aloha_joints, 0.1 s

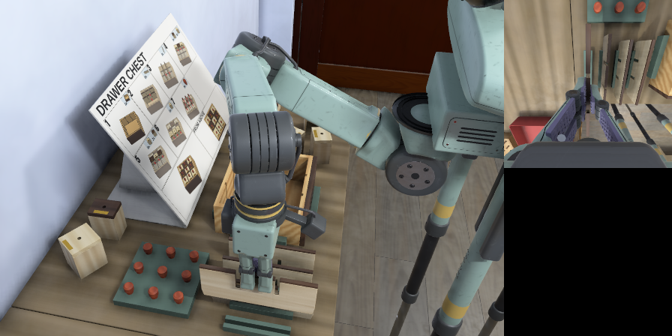R joints 6 115 -68 106 -60 102 -72, 469 342 147, 0 1 -100, 0 -100 -1, 5. Torso joints 580. Base. Camera 390 759 720, 16 -74 -65, -98 -21 0
[0.101, 2.000, -1.190, 1.853, -1.047, 1.778, -1.249, 0.04, 0.580, 0.000, 0.000, 0.000]

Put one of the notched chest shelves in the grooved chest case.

[0.117, 2.001, -1.184, 1.862, -1.039, 1.776, -1.228, 0.00, 0.580, 0.000, 0.000, 0.000]
